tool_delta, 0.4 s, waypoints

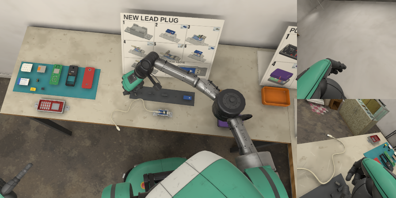R -55 974 356, 10 99 5, -90 11 -42, 3, tips 18 34 106, 18 60 108, 7 44 74, -10 40 66, -21 39 59. L -444 765 34, 35 -6 94, 89 35 -30, 96, tips 15 12 123, 21 -106 124, 4 -106 125, -13 -107 122, -28 -104 102. Camera 1012, 1 95 31, 100 -1 0

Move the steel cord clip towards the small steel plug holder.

R501500508500500500501t499500500i500500500m500500500r500500499l500500500 L500500500501500500500
